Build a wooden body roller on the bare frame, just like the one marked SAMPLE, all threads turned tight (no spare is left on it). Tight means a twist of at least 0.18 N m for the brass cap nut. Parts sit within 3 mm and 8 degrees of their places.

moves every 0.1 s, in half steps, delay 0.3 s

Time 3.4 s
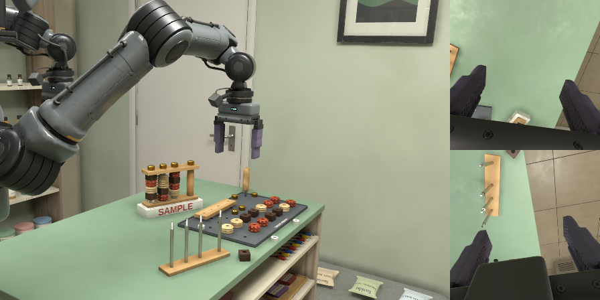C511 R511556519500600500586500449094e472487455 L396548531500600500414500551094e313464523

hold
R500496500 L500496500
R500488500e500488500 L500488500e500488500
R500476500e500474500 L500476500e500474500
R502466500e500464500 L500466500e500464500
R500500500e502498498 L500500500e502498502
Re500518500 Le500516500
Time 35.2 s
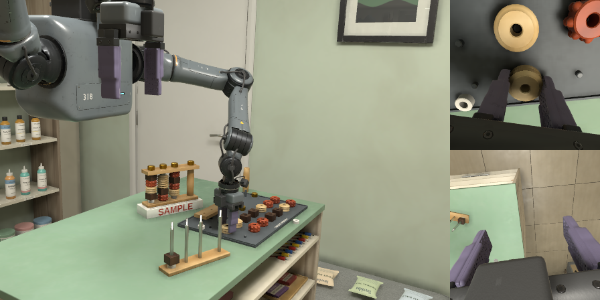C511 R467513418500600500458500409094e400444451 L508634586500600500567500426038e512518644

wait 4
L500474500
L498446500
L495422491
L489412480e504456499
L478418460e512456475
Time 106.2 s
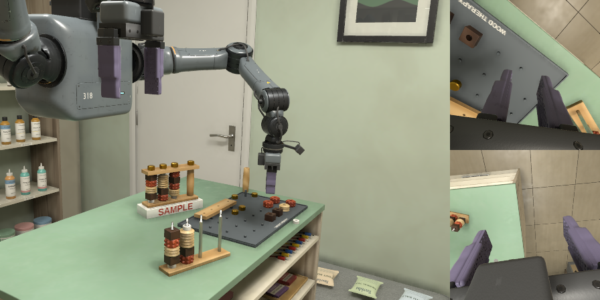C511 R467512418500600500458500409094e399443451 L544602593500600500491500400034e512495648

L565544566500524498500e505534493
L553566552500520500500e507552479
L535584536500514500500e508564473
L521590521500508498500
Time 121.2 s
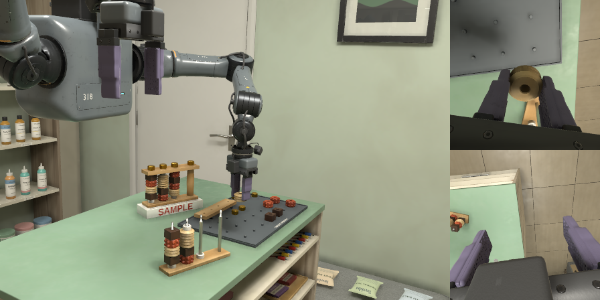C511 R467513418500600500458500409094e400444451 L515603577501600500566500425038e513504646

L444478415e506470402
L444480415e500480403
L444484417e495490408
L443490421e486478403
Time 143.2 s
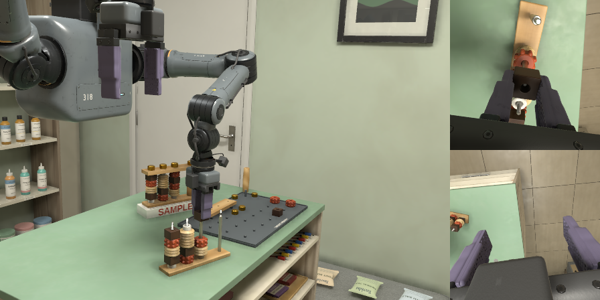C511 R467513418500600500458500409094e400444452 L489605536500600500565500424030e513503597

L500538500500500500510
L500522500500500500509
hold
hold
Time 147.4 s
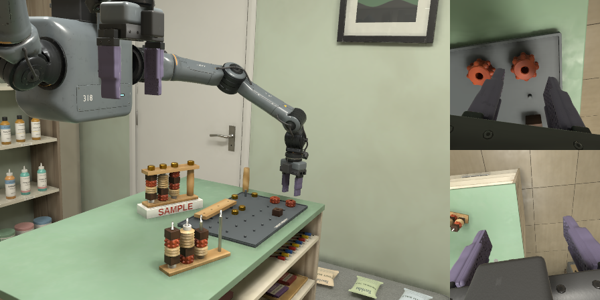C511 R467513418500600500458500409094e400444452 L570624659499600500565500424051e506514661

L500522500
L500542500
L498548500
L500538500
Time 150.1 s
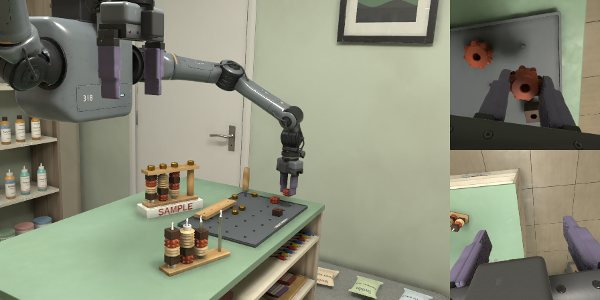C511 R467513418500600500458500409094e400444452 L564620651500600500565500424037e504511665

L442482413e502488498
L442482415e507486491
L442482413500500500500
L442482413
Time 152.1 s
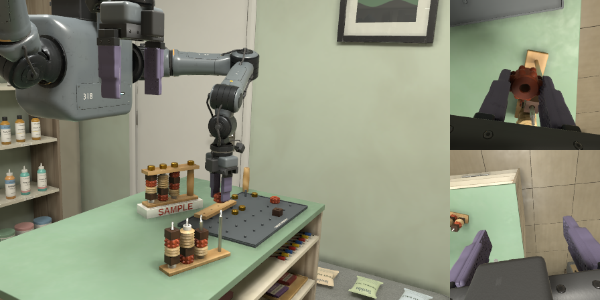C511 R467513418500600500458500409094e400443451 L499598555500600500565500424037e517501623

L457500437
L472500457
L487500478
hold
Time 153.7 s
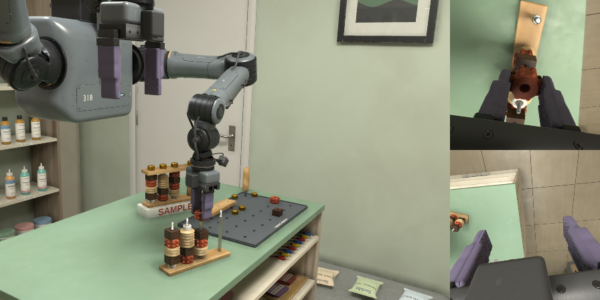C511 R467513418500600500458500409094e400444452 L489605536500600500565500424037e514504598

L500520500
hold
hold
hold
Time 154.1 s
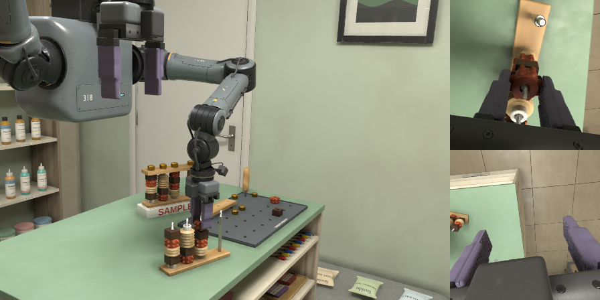C511 R467513418500600500458500409094e400444452 L489612536500600500565500424037e513508597

hold
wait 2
L500472500e502478502
L499442504e504458511
L507428521e509452532
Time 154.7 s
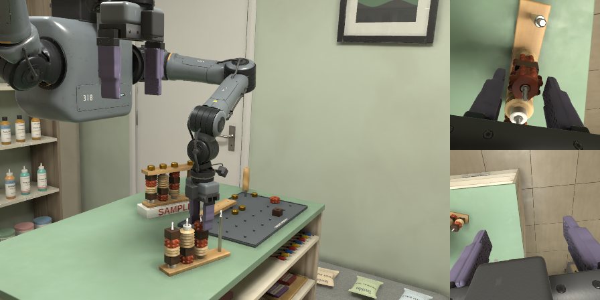C511 R467513418500600500458500409094e400444452 L489612536500600500565500424049e513509596

L509432546500500500491e512454554
L517456573e513464577
L520486594
L523502606
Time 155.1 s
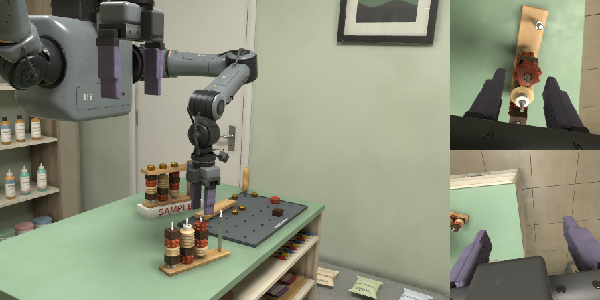C511 R467513418500600500458500409094e400444451 L489599540500600500565500424049e514502600

L523504606
L523504604
L523504604
L525504607e471498613
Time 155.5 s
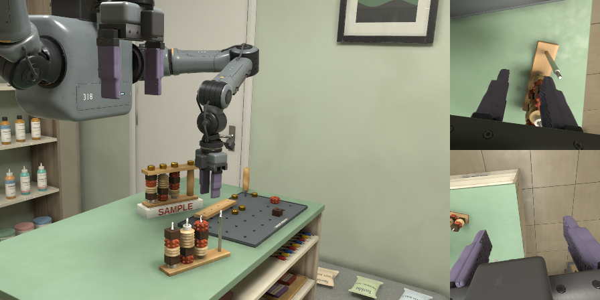C511 R467513418500600500458500409094e400444451 L494596561500600500565500424040e517497621

L523502604e461498612
L523502604e451504612
L523504606e441508613
L525504605e434506603
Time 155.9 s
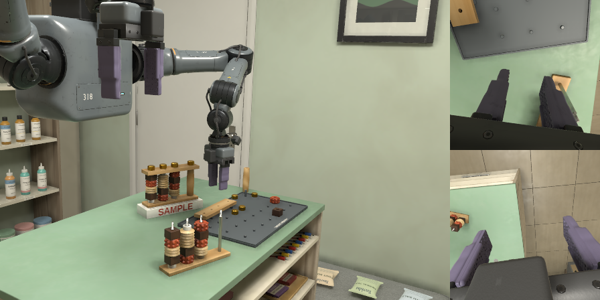C511 R467513418500600500458500409094e399444451 L499597584500600500565500424040e512497647

L523504604
L523504604
L523504606
L523502604
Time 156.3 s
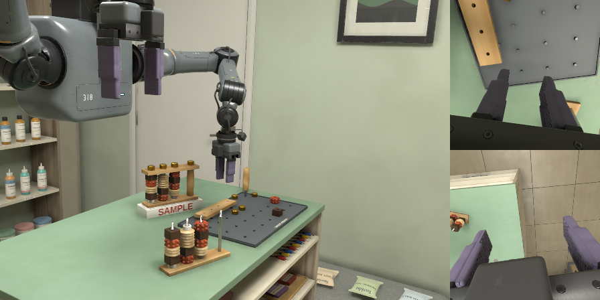C511 R467513418500600500458500409094e400444451 L504597605500600500565500424040e499499672

L525502605
L523504604
L523504604
L523504604
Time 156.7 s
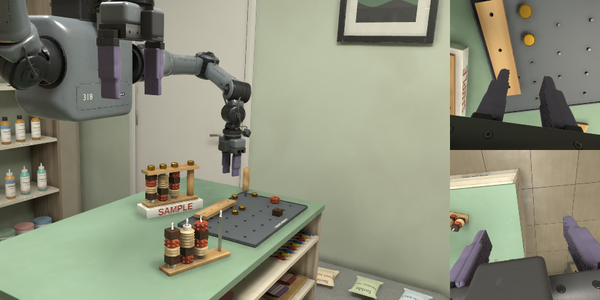C511 R467513418500600500458500409094e400444451 L509598628500600500565500424040e480504690

L523504604e448500523
L523502604e457496516
L525502605e468494511
L525504605
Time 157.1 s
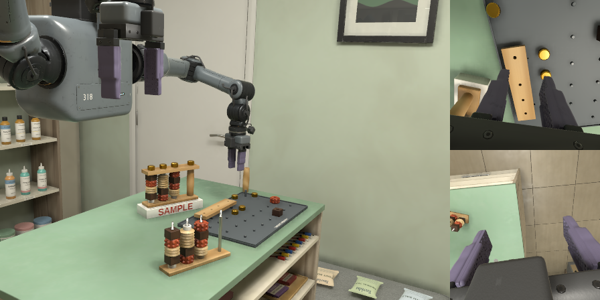C511 R467513418500600500458500409094e400444451 L515599655500600499565500424040e464508699

L523504604
L523502604
L523504604
L523508603
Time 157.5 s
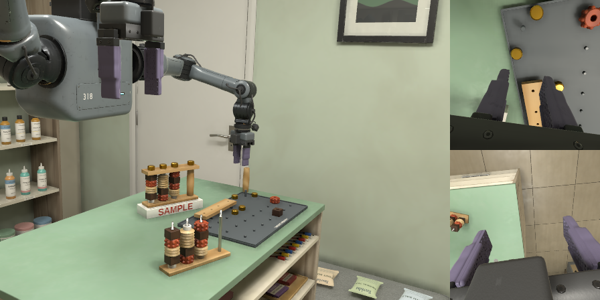C511 R467513418500600500458500409094e399443451 L520600678500600500565500424040e456507702

L523514592
L516522567
L508528540
L504518517
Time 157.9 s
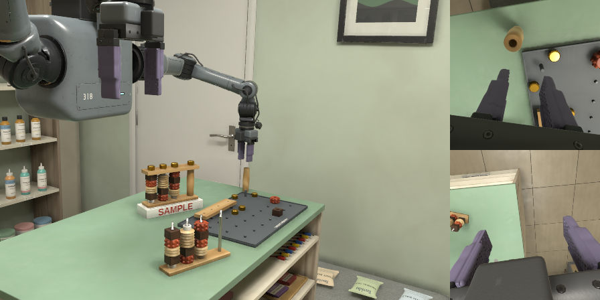C511 R467513418500600500458500409094e399444451 L525601701500600500565500424040e457505702

L501506504
hold
hold
hold
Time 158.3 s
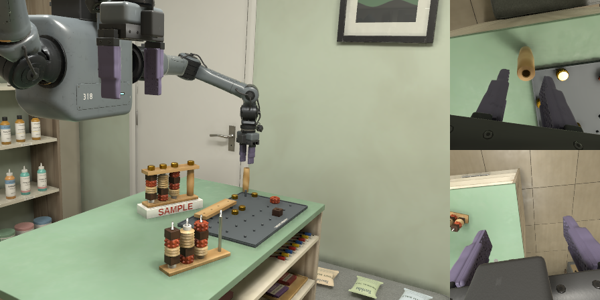C511 R467513418500600500458500409094e400443451 L527605709500600500565500424040e461505700

hold
L500520500
L500540498
L500550498
L500550500
L500550500
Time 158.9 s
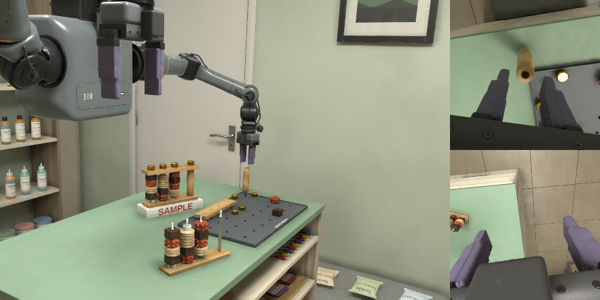C511 R467513418500600500458500409094e400443451 L527607709500600500565500424040e462505700

L500548500
L500542500
L500536500
L500522500500500500500
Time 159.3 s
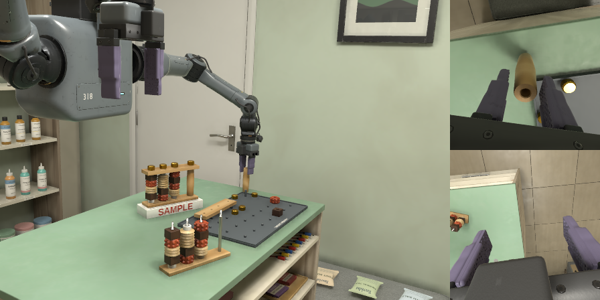C511 R467513418500600500458500409094e400443451 L527618709500600500565500424040e467506698

hold
hold
L500500500500500500460
L500500500
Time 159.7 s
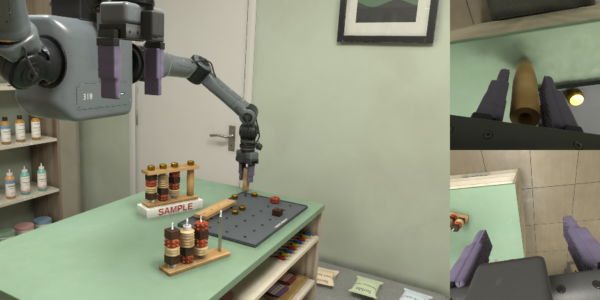C511 R467513418500600500458500409094e400443451 L527626709500600500565500424040e472508695

hold
hold
hold
hold
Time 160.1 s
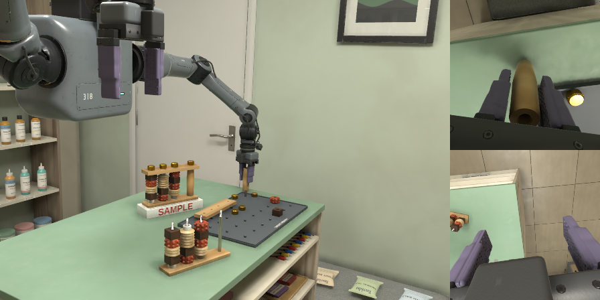C511 R467513418500600500458500409094e400443451 L527626709500600500565500424030e472508695

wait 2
L500470500
L500440498
L498420488
L495414469
L489430438
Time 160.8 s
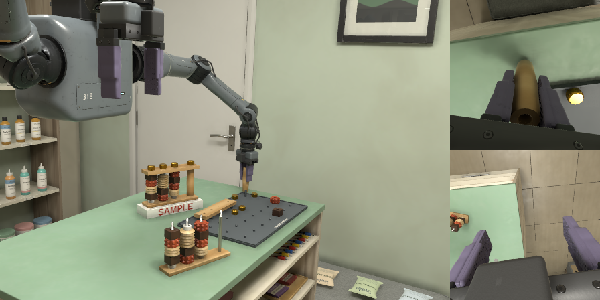C511 R467512418500600500458500409094e400444451 L527624709500600500565500424029e470507696

L485456411e474502510
L483476394e485506504
L484482392e500506500
L481486394
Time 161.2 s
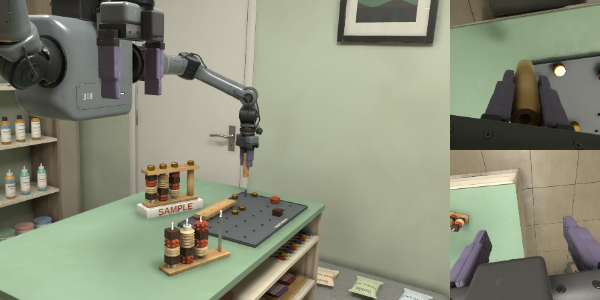C511 R467513418500600500458500409094e399444451 L527608704501600500565500424029e460505701

L482486392
L482486392
L484486392
L484486392
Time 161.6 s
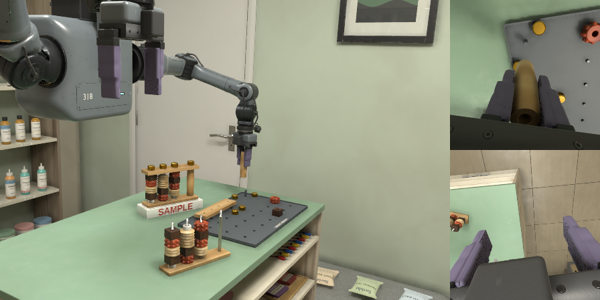C511 R467512418500600500458500409094e400443451 L522602678500600500565500424029e458505701

L483484394
L481486394
L482486392
L484486392
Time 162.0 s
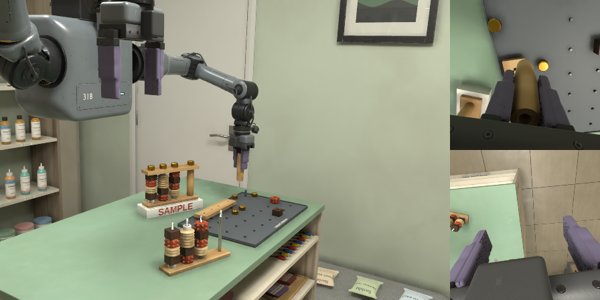C511 R467513418500600500458500409094e400444451 L518598654500600500565500424029e466505698

L483484394
L483484394e578494441
L481486394e579486431
Re502500500 L484484392e579476417
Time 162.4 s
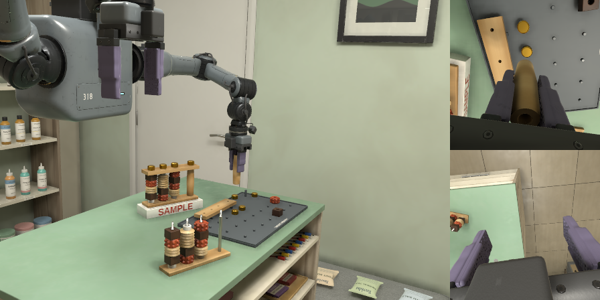C511 R467513418500600500458500409094e400443451 L514595630500600500565500424029e480505690

L482486392e575464404
L483486394e568450397
L483484396e556460393
L483484394e547474390
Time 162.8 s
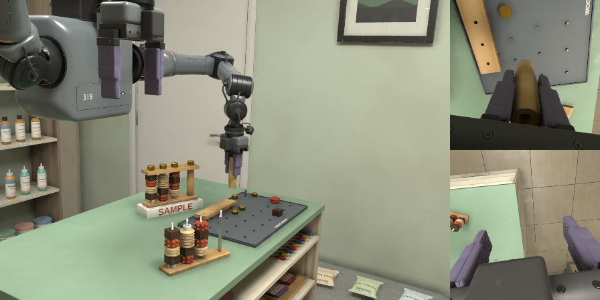C511 R467513418500600500458500409094e400444451 L511592609500600500565500424029e497502674

L482486392e537468384
L484484392e527468385
L483486394e519484388
L483492396e512492395
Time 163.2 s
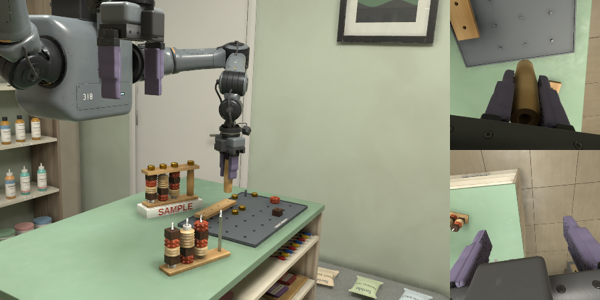C511 R467513418500600500458500409094e400444451 L506589583500600500565500424029e511494650

L484498403
L487500423
L490502446
L496502473
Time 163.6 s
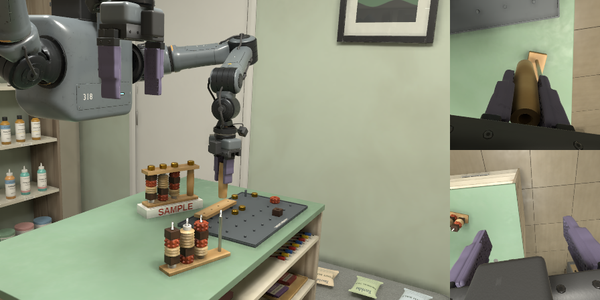C511 R467513418500600500458500409094e400444451 L502586559500600500565500424029e515489625

L499500492
hold
hold
L507514507
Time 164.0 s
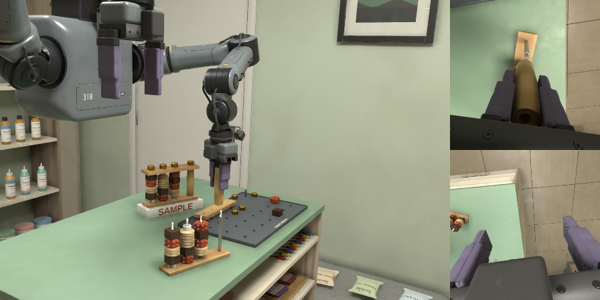C511 R467513418500600500458500409094e400444451 L500586546500600500565500424029e515490612

L512528512
L509534509
L504532503
L500532498
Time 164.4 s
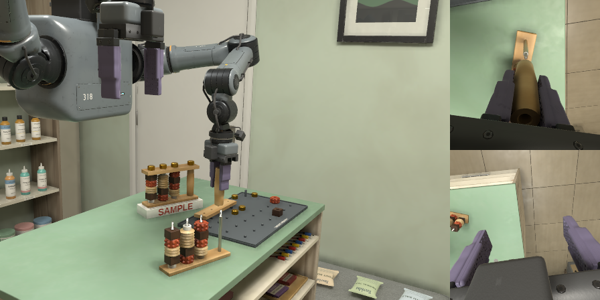C511 R467513418500600500458500409094e400444451 L501587547500600500565500424029e515490613

L500534500
L500542500
L500552500e500528488
L500560500e500528486
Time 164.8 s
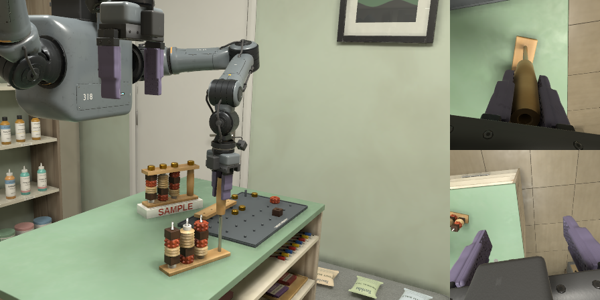C511 R467513418500600500458500409094e400444451 L502595548500600500565500424029e516495613

L500562500
L500564500
L500564502
L498554500
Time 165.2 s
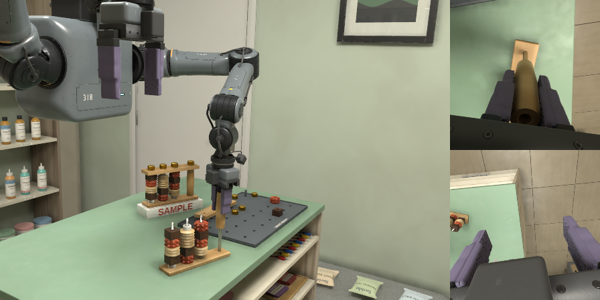C511 R467513418500600500458500409094e400444451 L502606548500600500565500424029e516501611

L500544500500500500510
L500526500500500500509
hold
hold
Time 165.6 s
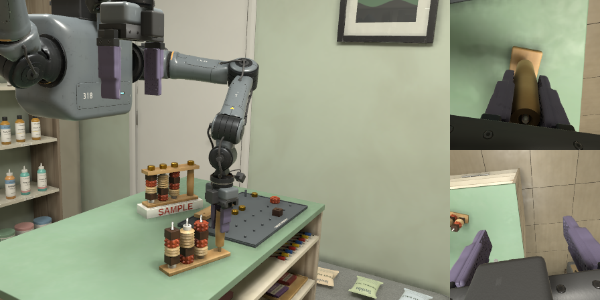C511 R467513418500600500458500409094e399443451 L502620548500600500565500424029e515510608

hold
hold
hold
hold
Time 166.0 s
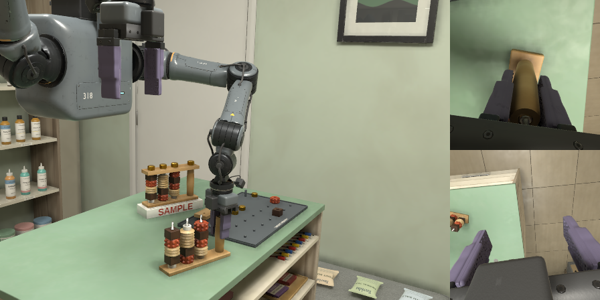C511 R467513418500600500458500409094e399443451 L502623548500600500565500424038e515512608

L500472500
L500442500
L502418500e506446511
L499406504e503438519
L498414524500498500500e503442537
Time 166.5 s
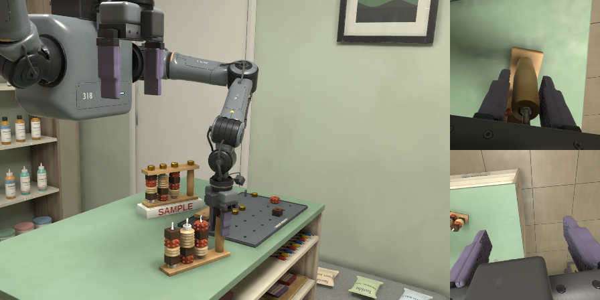C511 R467513418500600500458500409094e399443451 L502619548500600500565500424038e515511608

L497436550502494500524e502458555
L495476574502492500500e501484573
L494512594500490500500e497504587
L493528602500488500500
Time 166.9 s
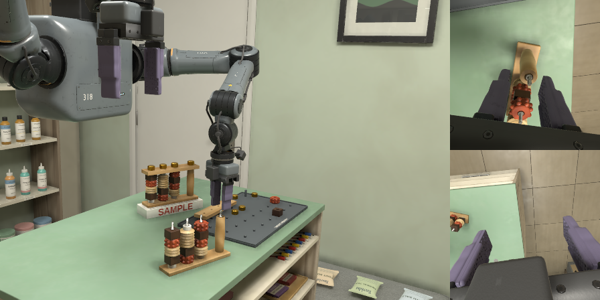C511 R467512418500600500458500409094e400444451 L502600552500600499566499425038e516498614

L493530602500488502500
L493530600500490502500
L495530602502490500500
L493530602502488500500
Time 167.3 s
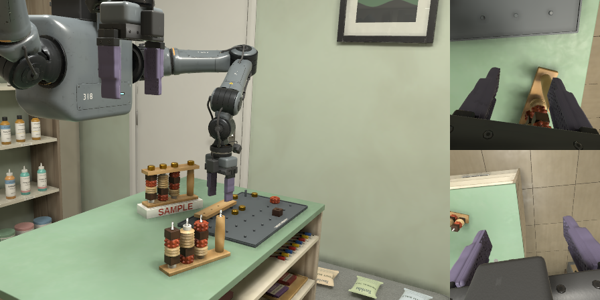C511 R467513418500600500458500409094e399444451 L501602572500600499572499431062e516498632

L493530600500488500500e450528606
L493528600500490500500e439530608
L493528600500490500500e430524603
L493530600500488500500e423518594
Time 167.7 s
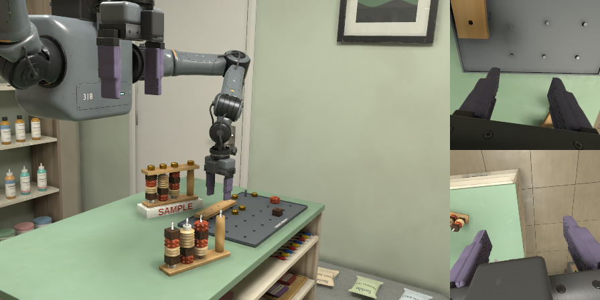C511 R467513418500600500458500409094e399444451 L499608592500600500577500436062e509502655

L495530600500488500500e416514587
L494534594500490500500e422506573
L494538584500492498500e434504553
L497538560500494498500e455506532
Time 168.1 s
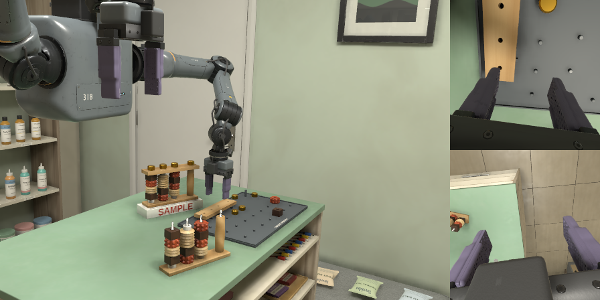C511 R467513418500600500458500409094e400444451 L498615614500600500582500443062e494508678

L499534536500496500500e482506510
L500520514e496504501
L502506502
hold
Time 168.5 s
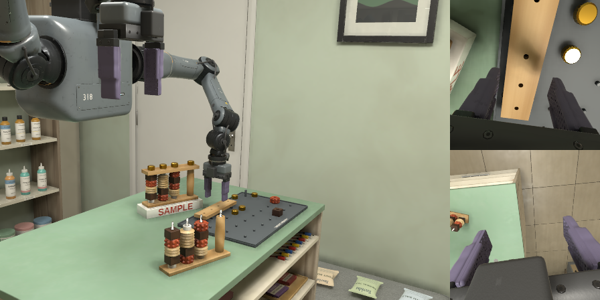C511 R467513418500600500458500409094e400444451 L497624633500600500586500449062e480509690

hold
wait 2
L500518498
L500536498
L500540498
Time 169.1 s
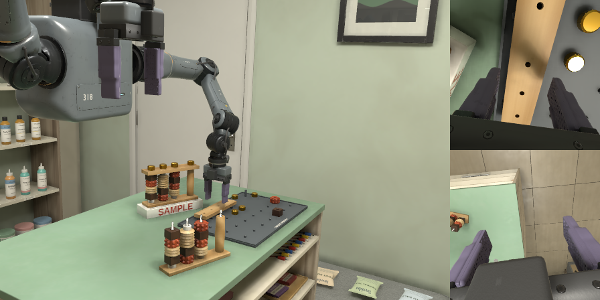C511 R467513418500600500458500409094e400444451 L497625634500600500586500449062e479510691

L500532500
L502518500
hold
hold
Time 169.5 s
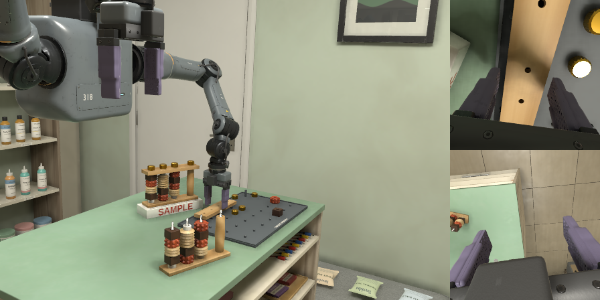C511 R467513418500600500458500409094e400444451 L497631634500600500586500449062e483512688

L500500500500500500460
L500500500500500500460
L500500500500500500460
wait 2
L500500500500500500460
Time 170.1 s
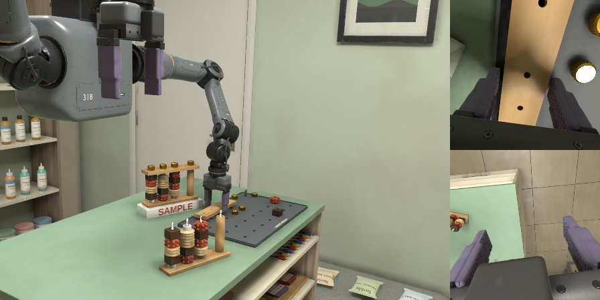C511 R467513418500600500458500409094e400444451 L497634634500600500586500449062e484512687

L500500500500500500490
L500500500500500500490
L500500500500500500490
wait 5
L500470500
L497442493
L489428468500504500500
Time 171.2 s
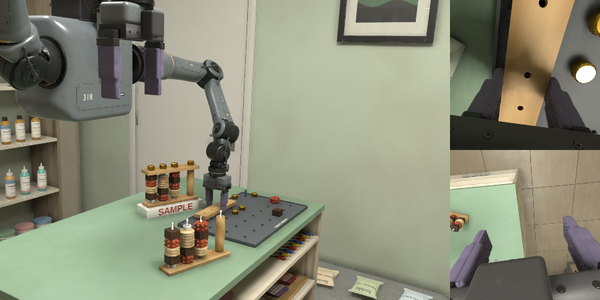C511 R467513418500600500458500409094e400444451 L497634634500600500586500449052e484512687

L479428440502508500500
L474440419502512500500
L469452408500514500500
L468458404500514502500e580498423
